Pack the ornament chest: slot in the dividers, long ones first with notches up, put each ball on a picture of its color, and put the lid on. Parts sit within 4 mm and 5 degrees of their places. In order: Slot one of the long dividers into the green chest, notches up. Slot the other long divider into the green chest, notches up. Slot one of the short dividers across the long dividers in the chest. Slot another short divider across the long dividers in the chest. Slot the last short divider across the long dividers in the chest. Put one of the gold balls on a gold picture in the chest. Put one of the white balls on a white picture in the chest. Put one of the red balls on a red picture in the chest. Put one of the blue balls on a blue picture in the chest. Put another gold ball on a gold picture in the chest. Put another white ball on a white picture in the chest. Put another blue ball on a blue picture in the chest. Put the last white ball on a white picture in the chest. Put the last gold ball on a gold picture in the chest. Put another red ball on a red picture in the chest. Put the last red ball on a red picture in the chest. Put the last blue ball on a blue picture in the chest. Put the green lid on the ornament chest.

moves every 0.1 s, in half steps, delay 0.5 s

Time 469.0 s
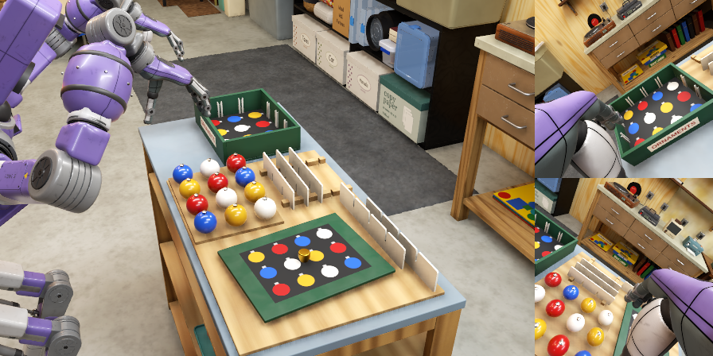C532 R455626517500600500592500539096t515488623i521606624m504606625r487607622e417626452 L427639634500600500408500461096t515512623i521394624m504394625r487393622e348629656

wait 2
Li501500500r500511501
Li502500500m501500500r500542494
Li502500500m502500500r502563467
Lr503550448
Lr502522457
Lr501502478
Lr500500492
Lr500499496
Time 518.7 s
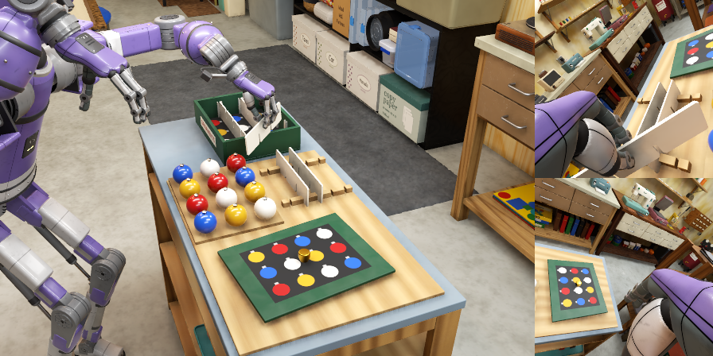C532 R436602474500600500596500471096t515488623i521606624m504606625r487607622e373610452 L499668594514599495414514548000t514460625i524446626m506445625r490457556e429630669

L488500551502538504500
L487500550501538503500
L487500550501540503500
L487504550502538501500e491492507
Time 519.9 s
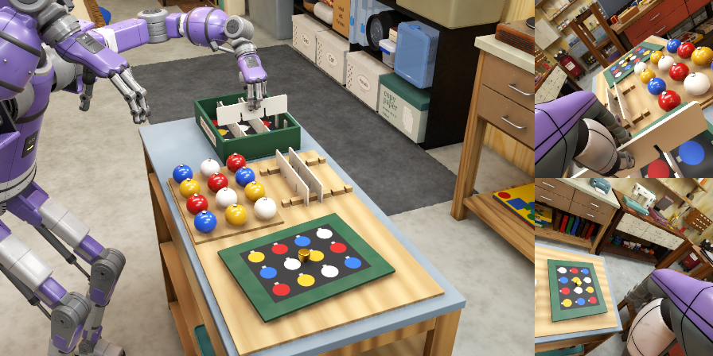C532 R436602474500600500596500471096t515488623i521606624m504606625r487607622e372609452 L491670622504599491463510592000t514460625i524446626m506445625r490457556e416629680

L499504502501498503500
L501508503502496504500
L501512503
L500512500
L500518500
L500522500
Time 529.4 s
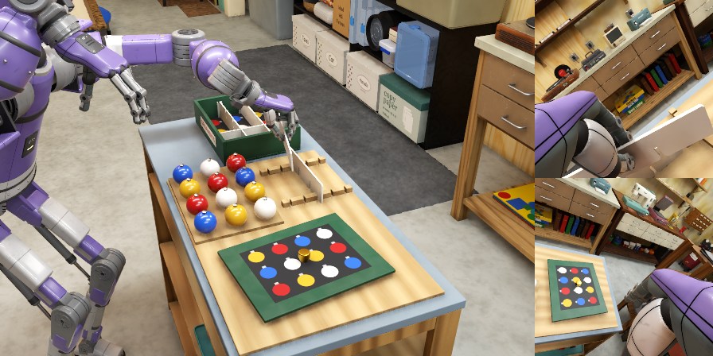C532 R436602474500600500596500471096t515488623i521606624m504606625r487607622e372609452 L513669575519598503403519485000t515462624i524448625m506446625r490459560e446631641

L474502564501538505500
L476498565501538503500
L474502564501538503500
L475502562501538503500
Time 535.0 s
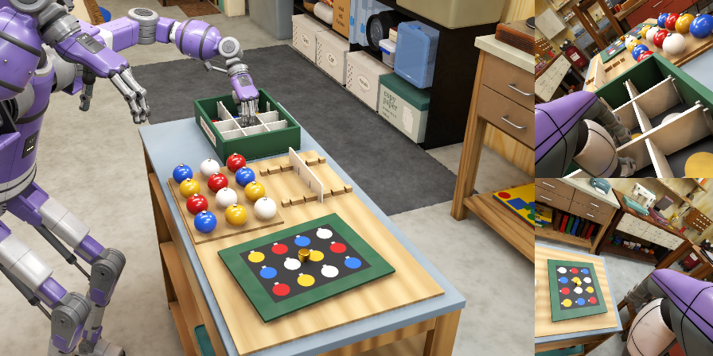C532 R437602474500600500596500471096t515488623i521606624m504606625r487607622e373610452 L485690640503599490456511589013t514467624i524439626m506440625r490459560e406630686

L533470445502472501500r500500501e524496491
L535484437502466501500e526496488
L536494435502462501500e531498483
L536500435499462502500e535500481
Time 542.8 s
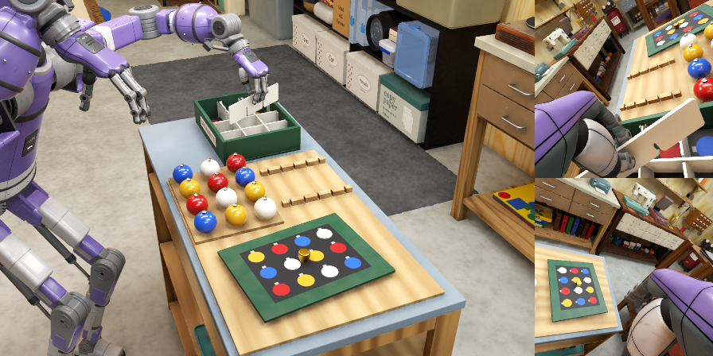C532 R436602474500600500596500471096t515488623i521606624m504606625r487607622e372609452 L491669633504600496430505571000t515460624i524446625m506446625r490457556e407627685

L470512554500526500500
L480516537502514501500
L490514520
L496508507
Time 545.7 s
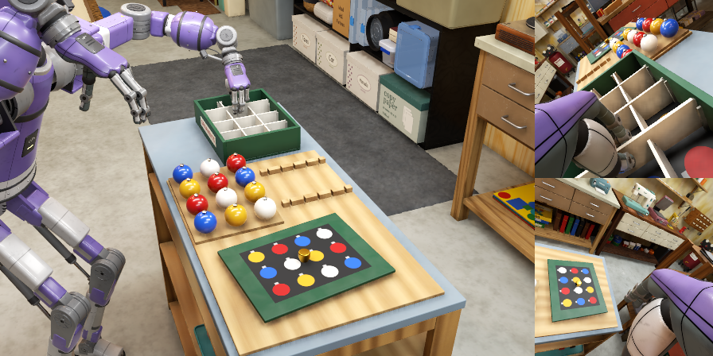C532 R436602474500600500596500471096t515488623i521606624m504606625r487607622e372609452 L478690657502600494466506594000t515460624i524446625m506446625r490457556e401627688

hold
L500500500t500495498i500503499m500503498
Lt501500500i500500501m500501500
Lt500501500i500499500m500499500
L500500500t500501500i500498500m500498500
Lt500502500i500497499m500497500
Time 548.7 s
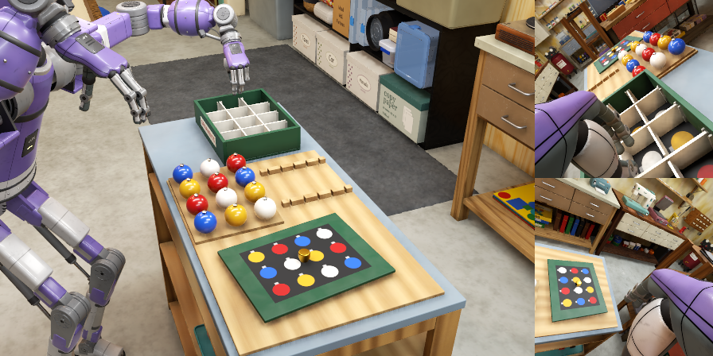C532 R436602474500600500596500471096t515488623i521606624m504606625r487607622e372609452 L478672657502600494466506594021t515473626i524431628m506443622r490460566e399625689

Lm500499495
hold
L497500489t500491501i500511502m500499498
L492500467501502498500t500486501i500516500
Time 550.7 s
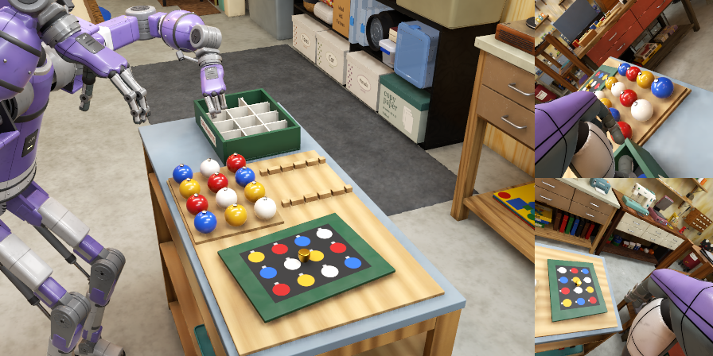C532 R437602474500600500596500471096t515488623i521606624m504606625r487607622e372609452 L464672604512599495489507599008t518470607i518438608m506456574r490460566e409628685

L478500412500510493500t500499500i500499500r500500499
L476500411501512494500i500499500
L477502414501512494500e558504434
L476502411501512494500e555502435
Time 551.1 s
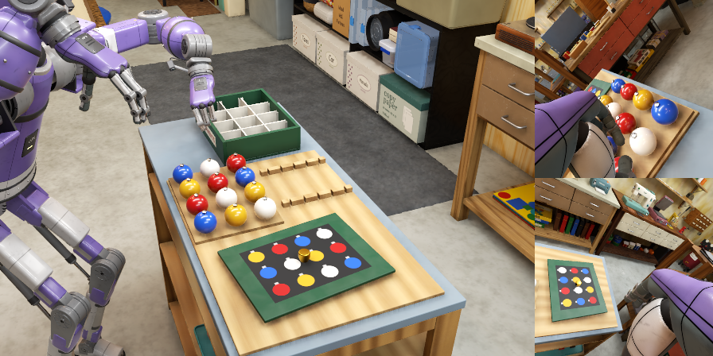C532 R436602474500600500596500471096t515488623i521606624m504606625r487607622e372609452 L459672583516598494500506600006t517469607i518439608m506457574r490460567e420630677

L479508418499510495500e548506431
L481520426500510496500
L486528445500508496500
L491532469499506497500
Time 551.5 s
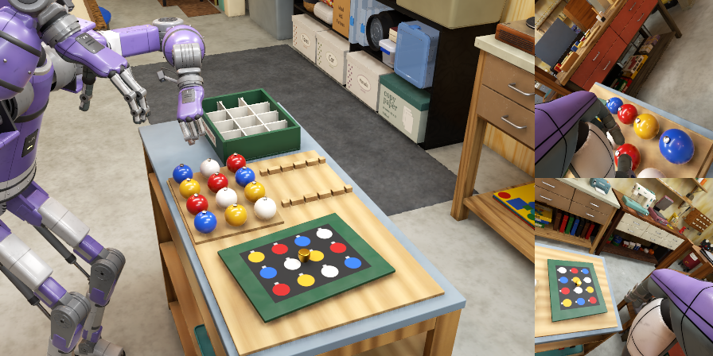C532 R436602474500600500596500471096t515488623i521606624m504606625r487607622e372609452 L455672566520598494507505600005t517468607i518438608m506457574r490460566e432632665

L495528488
hold
L500504500
hold
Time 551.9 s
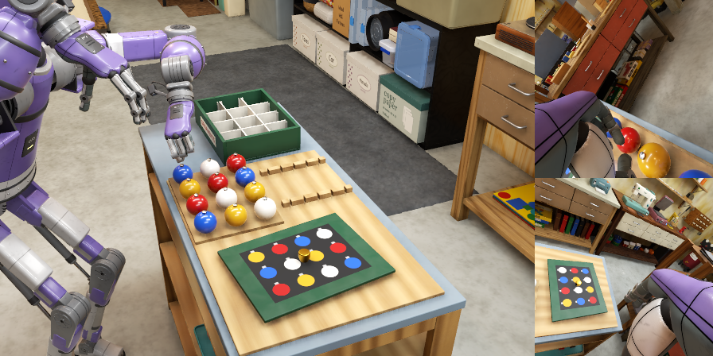C532 R437602474500600500596500471096t515488623i521606624m504606625r487607622e372609452 L451677550523597493515504599005t517468607i518438608m506457574r490460566e441634652

hold
L504514500501500498500
L510528499
L511536497
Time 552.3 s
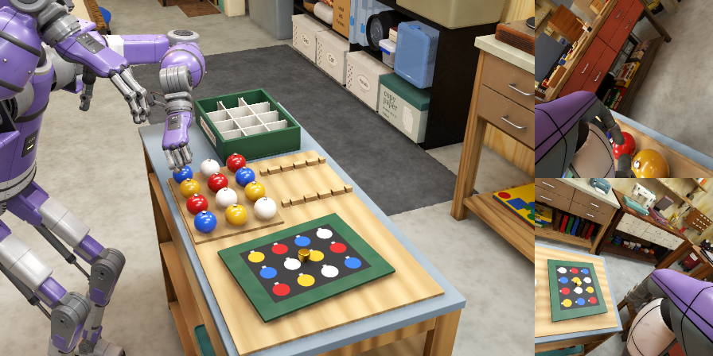C532 R436602474500600500596500471096t515488623i521606624m504606625r487607622e372609452 L450679549523597492516504599005t517468607i518438608m506457574r490460566e442637650

L510536499
L507530500
L507522500
L503512499
hold
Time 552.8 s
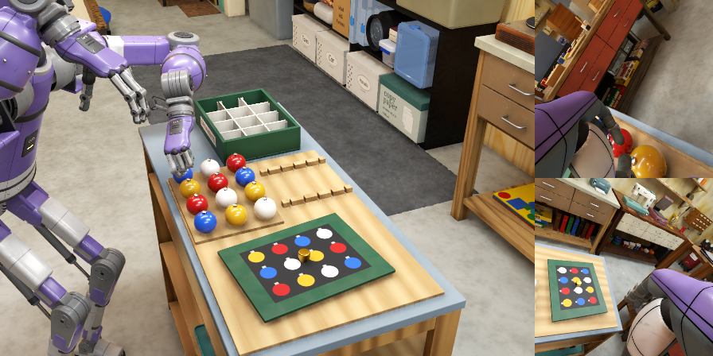C532 R436602474500600500596500471096t515488623i521606624m504606625r487607622e372609452 L452684549524597493516504599005t517468607i518438608m506457574r490460566e441639650

hold
Lt500497500i500502500
Lt500495500i500505500
hold
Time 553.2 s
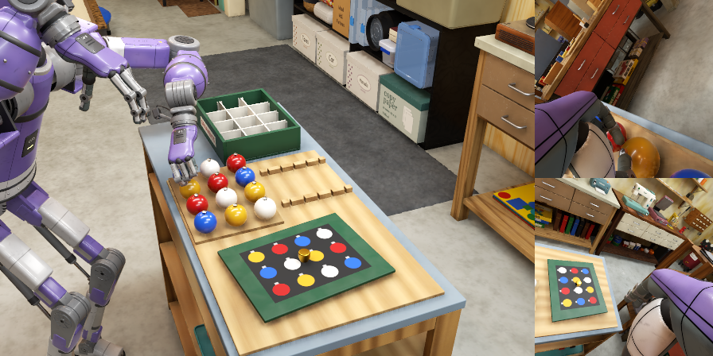C532 R436602474500600500596500471096t515488623i521606624m504606625r487607622e372609452 L453689549524597493516504599005t517468606i518438608m506457574r490460566e441641650

Li500505500
Lt501503500i500501500
Lt501500499i501502499m500500499
Lt501498498i501503498m500500497r500500497
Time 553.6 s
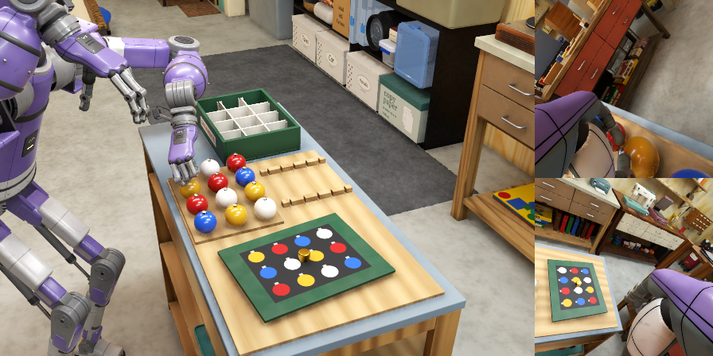C532 R436602474500600500596500471096t515488623i521606624m504606625r487607622e372609452 L453689549524597493516504599002t517466606i518440608m506457574r490460566e441641650

Li500502499m500500497
Lt500497499i500503499m500500497r500500497
L502494501m500500497r500500497
L503482499t500496499i500504499m500500497
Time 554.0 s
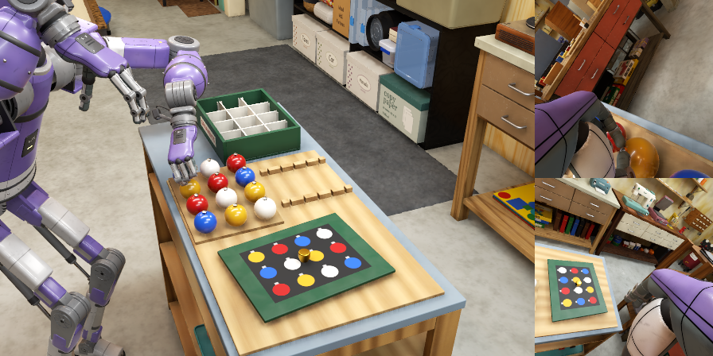C532 R436602474500600500596500471096t515488623i521606624m504606625r487607622e372609452 L453689549524597493516504599001t518466606i519443607m506457574r490460566e441641650

L501462498t500495498i501505498m500500497r500500497e504476500
L499446502500498500500m500500497r500499497
L503428511500490500500t501494498m500500497
L508418526500482500500m500500497r500499498
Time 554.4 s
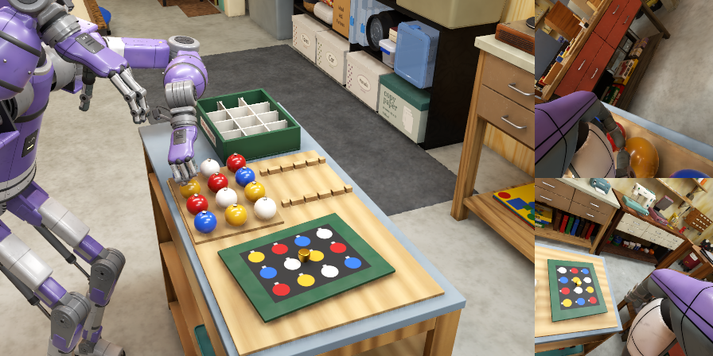C532 R436602474500600500596500471096t515488623i521606624m504606625r487607622e372609452 L453689549524597493516503599000t518465605i519443607m506457570r490460562e441641650

L517434557500476500500r500499498
L526464585499472502500m500499498
L531486600499468502500e444484583
L534496604500468500500e438486577
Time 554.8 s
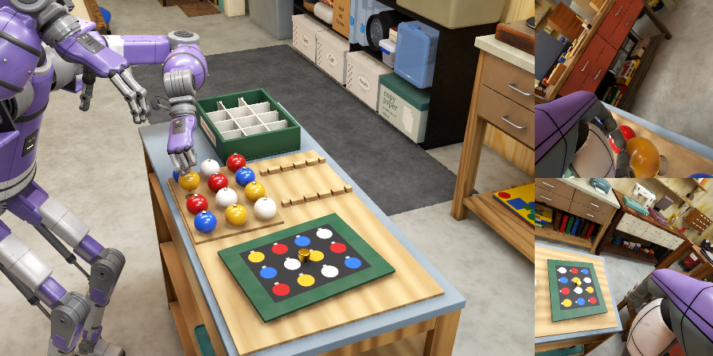C532 R436602474500600500596500471096t515488623i521606624m504606625r487607622e372609452 L453678550524597493513504599000t517465606i519444608m506457566r490459558e442636650

L535500605500468500500e432488576
L534500607502468501500
L534500607502468501500
L532500603500468500500t500494497m500499499r500499499
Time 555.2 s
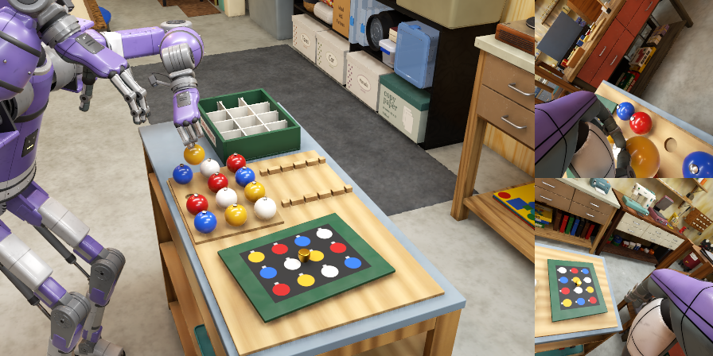C532 R437602475500600500596500471096t515488623i521606624m504606625r487607622e372609452 L458668566525597497493504600000t518465606i519444608m506456563r490458556e434630663

L534502604500468500500
L534500607500468500500
L534498604500468500500
L535500605502468501500
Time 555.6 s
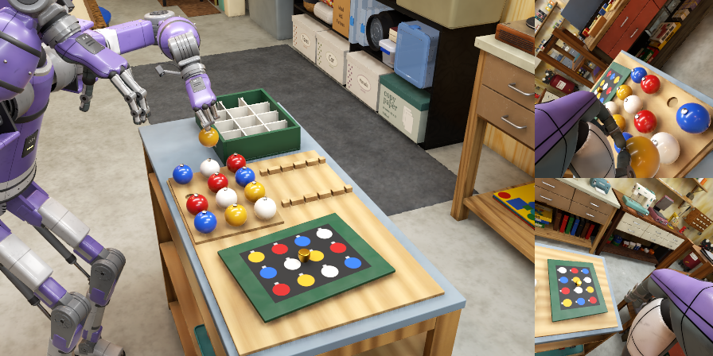C532 R436602474500600500596500471096t515488623i521606624m504606625r487607622e372609452 L466668591524597504468504594000t518465606i519444608m506456563r490458556e419628678

L534500607502468501500
L535500605500468500500
L534500604500468500500
L534500604500468500500
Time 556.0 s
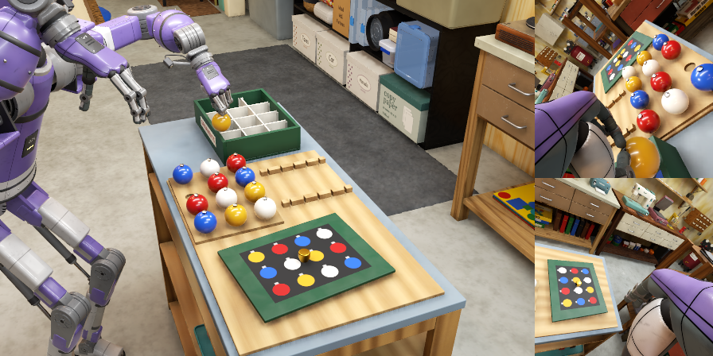C532 R436602474500600500596500471096t515488623i521606624m504606625r487607622e372609452 L472668610523597508449505586001t517465606i519444608m506455562r490457555e405627686

L535500605500468500500
L535500602502468501500
L534500604502468501500
L532500596500470500500
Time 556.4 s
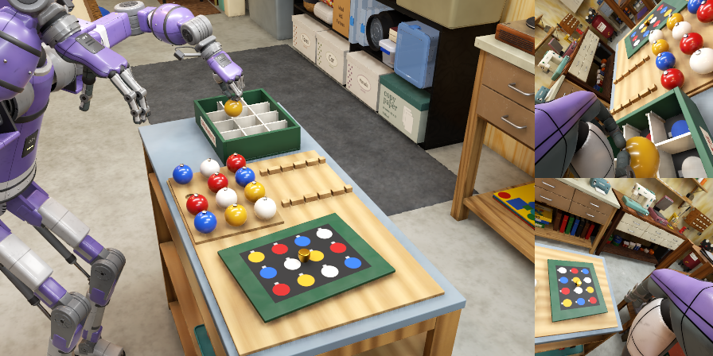C532 R436602474500600500596500471096t515488623i521606624m504606625r487607622e372609452 L480668633520597513430504572001t517465606i519444608m506455562r490457555e396625690

L528504586501470498500
L524512570501474498500
L515518549502482501500
L510522529502490501500
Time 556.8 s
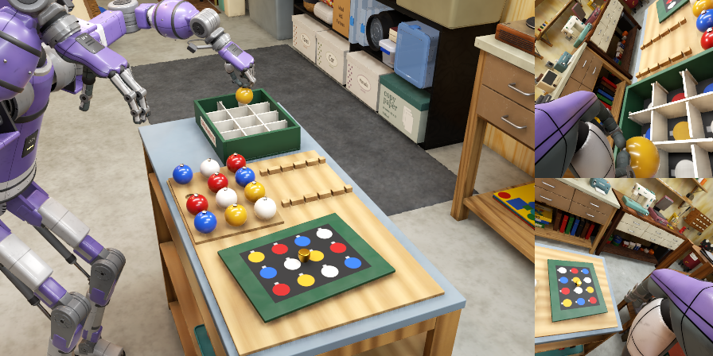C532 R436602474500600500596500471096t515488623i521606624m504606625r487607622e372609452 L487668655515597517415504553001t517465606i519444608m506455562r490457555e393624691

L505516512
hold
hold
hold
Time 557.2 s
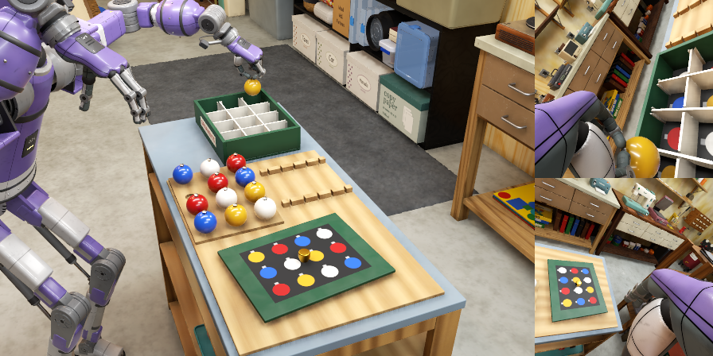C532 R436602474500600500596500471096t515488623i521606624m504606625r487607622e372609452 L492670670512597520407504537001t517465606i519444608m506455562r490457555e393623691

hold
hold
L501498498
hold
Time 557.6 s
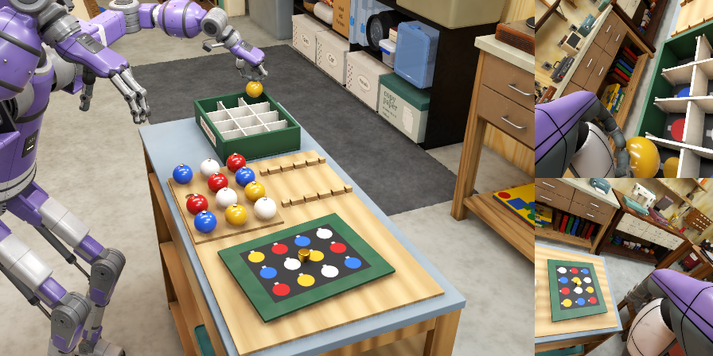C532 R436602474500600500596500471096t515488623i521606624m504606625r487607622e372609452 L492673672512597521407504536001t517465606i519444608m506455562r490457555e393624691

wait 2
L500528500502500501500
L500554500505500503500
L500564500
L500556500
L500546500
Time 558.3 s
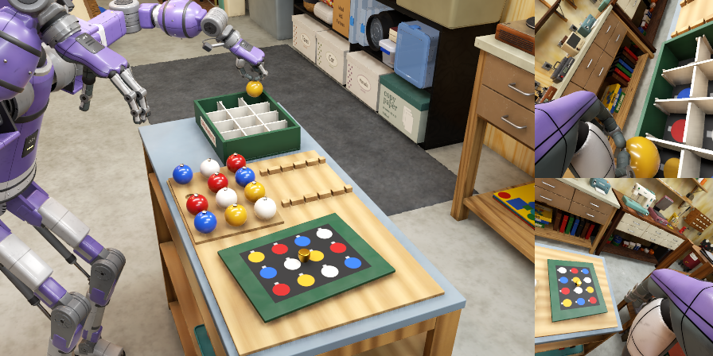C532 R436602474500600500596500471096t515488623i521606624m504606625r487607622e372609452 L492672672512597521407504536001t517465606i519444608m506455562r490457555e393624691

L500534500
L500524500
L500516500
hold
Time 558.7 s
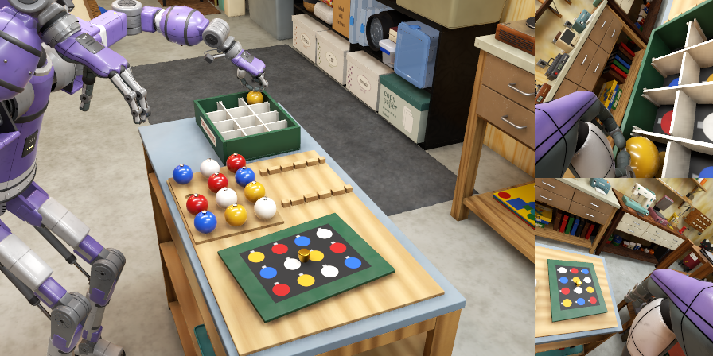C532 R437602474500600500596500471096t515488623i521606624m504606625r487607622e372609452 L492684672510597523407501536001t517465606i519444608m506455562r490457555e395625690

hold
hold
Lt501496498i501504499
L499500502501504503500t500499499i500501499
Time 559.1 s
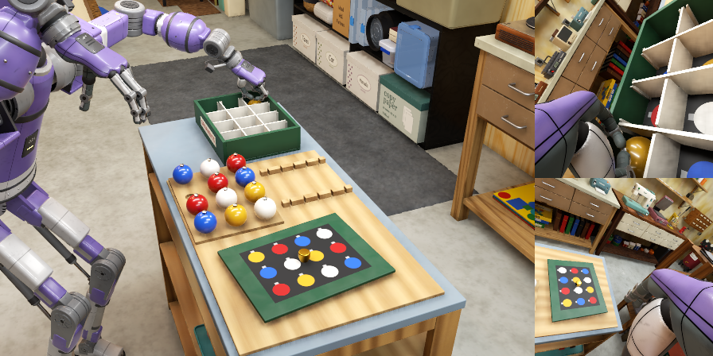C532 R436602474500600500596500471096t515488623i521606624m504606625r487607622e372609452 L493689672510597523407502536001t517465606i519443608m506455562r490457555e396625690

Lt500501500i500499500
L500498500500504500500t500502500
Lt500502500i500497500
Lt500502500i499496500m500501503r500501503
Lm500501506r500501505
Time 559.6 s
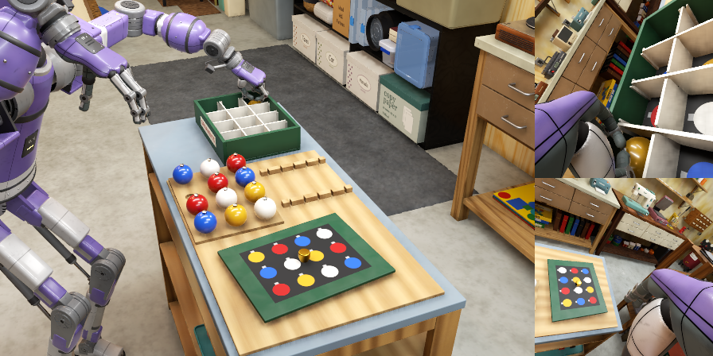C532 R436602474500600500596500471096t515488623i521606624m504606625r487607622e372609452 L492689672510597523407501537001t517465606i519443608m506455562r490457555e396625690

Lr500501506
L500496500i500499500m500500506r500501506
L500474500m500500506r500501505
L499452495m500501505r500501504
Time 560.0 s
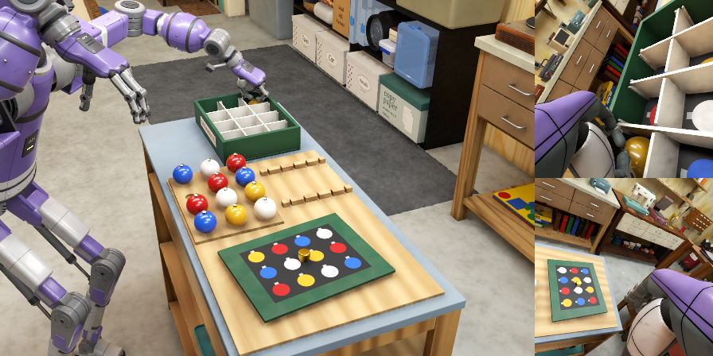C532 R436602474500600500596500471096t515488623i521606624m504606625r487607622e372609452 L493689672510597523408501538004t517467606i519441608m506455563r490457556e396625690

L491440469500506500500
L479442437500512500500
L470464413500520500500m500500501
L467486399500528500500
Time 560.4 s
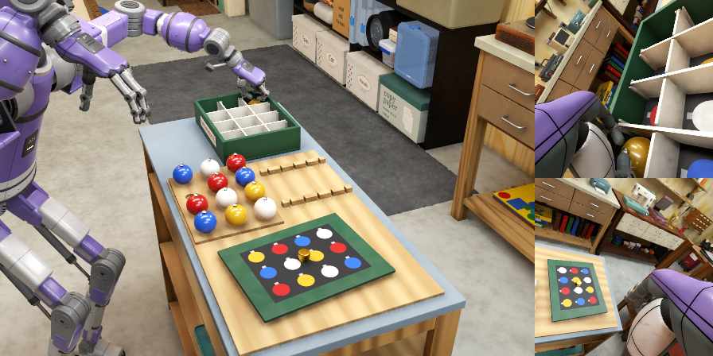C532 R437602474500600500596500471096t515488623i521606624m504606625r487607622e372609452 L493687672510597523408501538005t517467606i518438608m506456571r490459564e396625690

L465498391499534502500
L465500391497536501500
L466502393498536499500
L466500393498536499500
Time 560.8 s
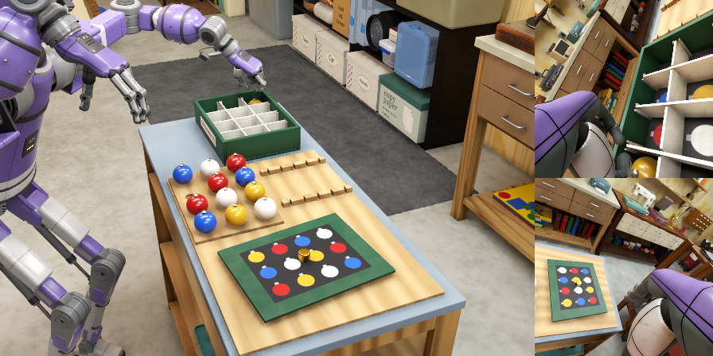C532 R436602474500600500596500471096t515488623i521606624m504606625r487607622e372609452 L489676660513597522411501546005t517467606i518438608m506457574r490460566e394623691

L465500391497536501500
L465500391497536501500
L466500393498534499500
L467500395498534499500
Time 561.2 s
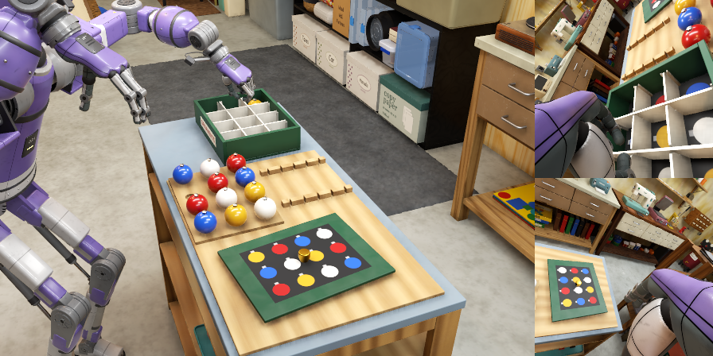C532 R436602474500600500596500471096t515488623i521606624m504606625r487607622e372609452 L482676638518597518425502566005t517467606i518438608m506457574r490460566e396624690

L467500395498536499500e557518471
L467500392500536500500e563518465
L466500396500534500500e564516459
L467502399497534501500
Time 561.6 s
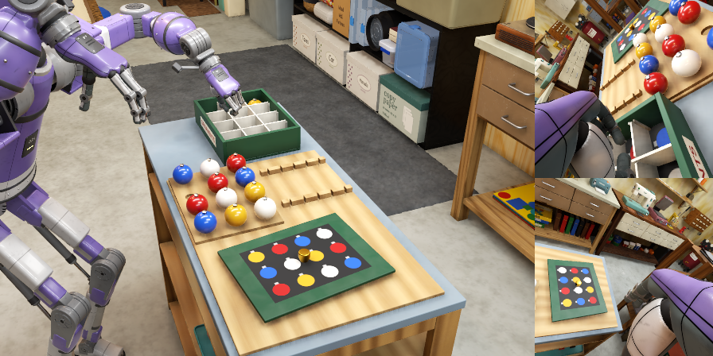C532 R436602474500600500596500471096t515488623i521606624m504606625r487607622e372609452 L474676614522597512445503583005t517467606i518438608m506457574r490460566e404628687

L473504412497532501500
L477508426498530499500
L482516448498520499500
L489520468500510500500
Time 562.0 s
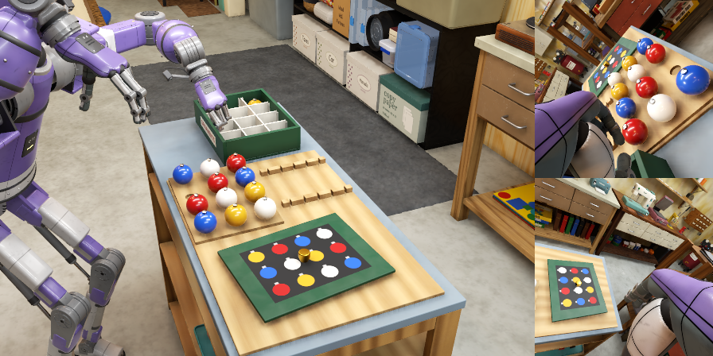C532 R436602474500600500596500471096t515488623i521606624m504606625r487607622e372609452 L467676591525597505468503595005t517467606i518438608m506457574r490460566e417632679

L495514485500504500500
hold
L500500500
hold
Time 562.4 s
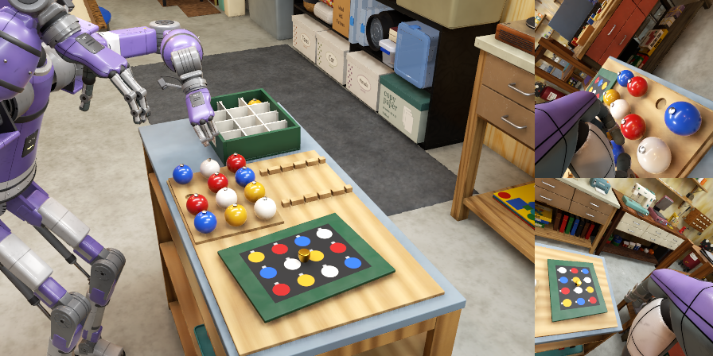C532 R437602474500600500596500471096t515488623i521606624m504606625r487607622e372609452 L462678575526597499488504599005t517467606i518438608m506457574r490459566e427636671

L502502501
L504514500
L507528500499500502500
L510536499
L510536499
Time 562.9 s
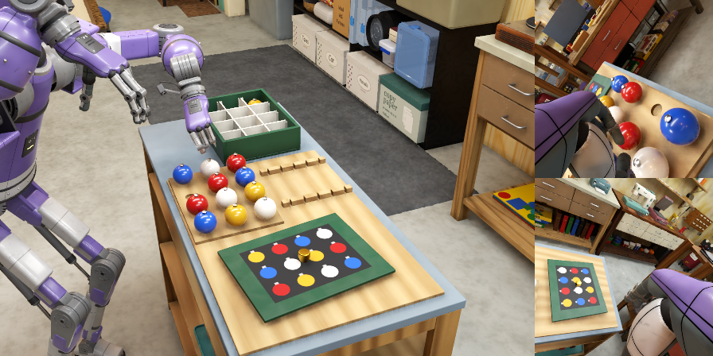C532 R436602474500600500596500471096t515488623i521606624m504606625r487607622e372609452 L461679573526597499490504599005t517467606i518438608m506457574r490460566e428637669

L507530500
L505522499
L503512499
hold
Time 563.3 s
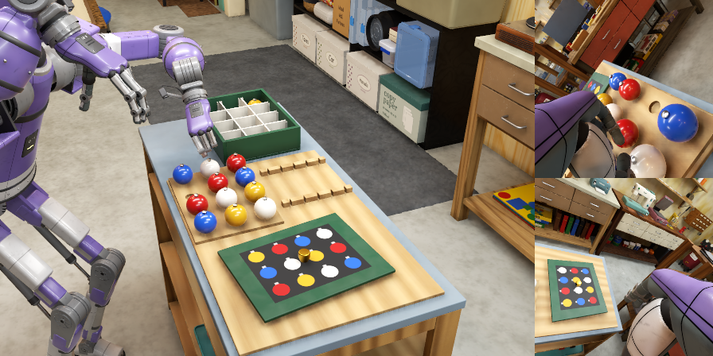C532 R436602474500600500596500471096t515488623i521606624m504606625r487607622e372609452 L463684573525597498490504599005t517467606i518438608m506457574r490460566e428639669

Lt501501501
hold
Lt500498501i500503500
Lt500496501i500505500
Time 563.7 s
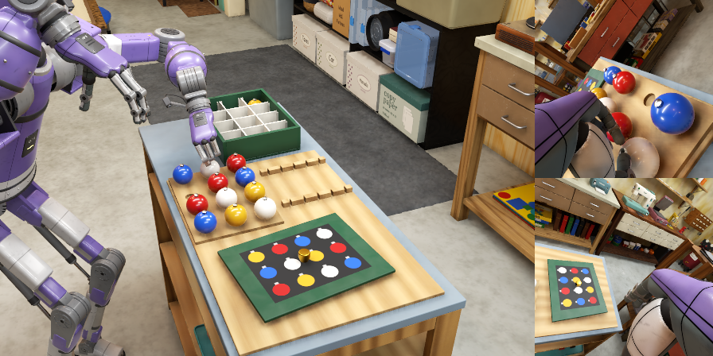C532 R436602474500600500596500471096t515488623i521606624m504606625r487607622e372609452 L464689573525597498490504599004t517467605i518438608m506457574r490460566e428641668

hold
Lt500501501i500505500
Lt500503500i500501500
Lt500500499i500502499m500500499r500500499
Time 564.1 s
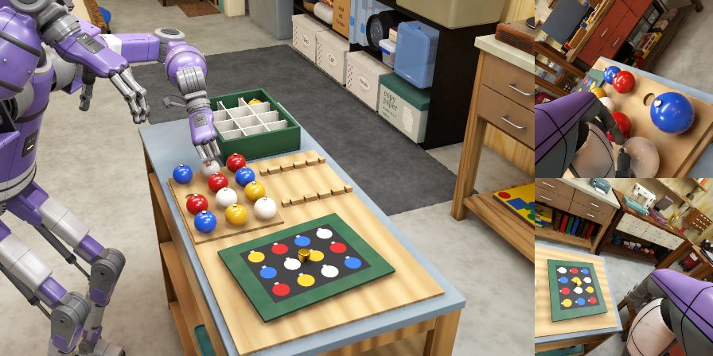C532 R436602474500600500596500471096t515488623i521606624m504606625r487607622e372609452 L464689573525597498490504599004t517467605i518439608m506457574r490460566e428641668

L502502501t501497499m500500497r500500497
L502494501
L502482501t501496499i501503499m500500497r500500497
L502464501i501504499m500500497r500500497
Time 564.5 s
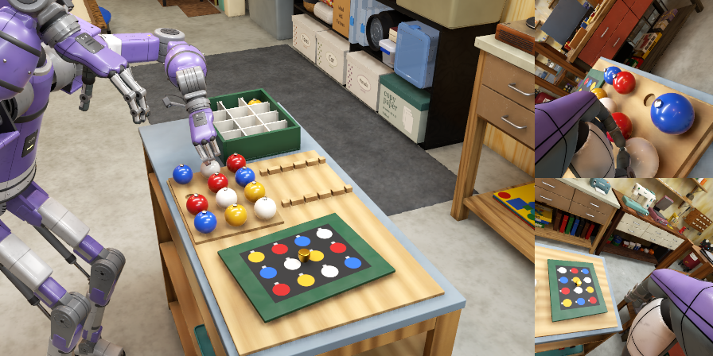C532 R436602474500600500596500471096t515488623i521606624m504606625r487607622e372609452 L464689573525597498490504599001t517466606i519443608m507457574r490460566e428641668

L502448501t500495498i501505498m500500497e504476500
L505430508500504500500m500500497r500500497e503468502
L516420516500510500500t500494497m500500497e499464509
L539436540499516502500i501505497m500500497r500499497e493472512
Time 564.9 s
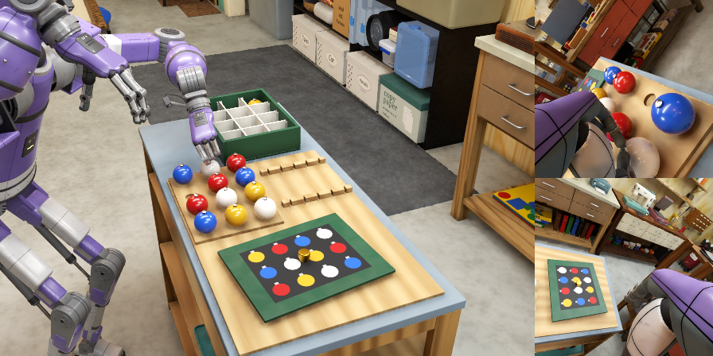C532 R437602474500600500596500471096t515488623i521606624m504606625r487607622e372609452 L464687573525597498490504599000t518465606i519443607m507457571r490459563e428640668

L561462562501518503500m500500497
L574482574500518500500
L576496575500520500500m500499498r500499498
L576502575502520501500
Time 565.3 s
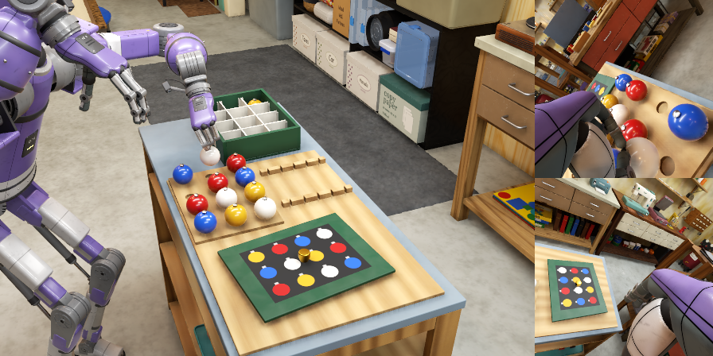C532 R436602474500600500596500471096t515488623i521606624m504606625r487607622e372609452 L465674575525597498493504600000t517465606i519444608m507457567r490459559e428634669

L576502575502520501500
L576502575500520500500
L578500576501520498500
L577502574503520499500
